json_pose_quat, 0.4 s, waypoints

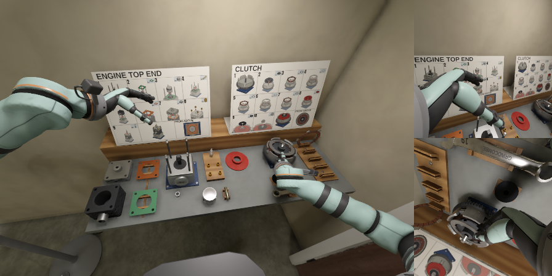R 477 -392 919, 90 -44 4, 7 4 -100, 0, tips 14 36 105, 15 45 106, 5 38 53. L 479 88 1195, 6 -78 -62, -100 -4 -4, 81, tips 13 10 103, 18 -89 104, 3 -89 105. Base. Camera 105 -12 1447, 69 -11 -71, -14 -99 1
{"right": {"position": [0.477, -0.392, 0.919], "rotation": [0.402, -0.345, 0.601, -0.599], "gripper": 0.000, "thumb": [0.014, 0.036, 0.105], "index": [0.015, 0.045, 0.106], "middle": [0.005, 0.038, 0.053]}, "left": {"position": [0.479, 0.088, 1.195], "rotation": [0.286, 0.642, -0.632, 0.326], "gripper": 0.081, "thumb": [0.013, 0.010, 0.103], "index": [0.018, -0.089, 0.104], "middle": [0.003, -0.089, 0.105]}, "base": [0.000, 0.000, 0.000]}

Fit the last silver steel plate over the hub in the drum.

{"right": {"position": [0.476, -0.392, 0.917], "thumb": [0.014, 0.034, 0.105], "index": [0.015, 0.047, 0.106]}}
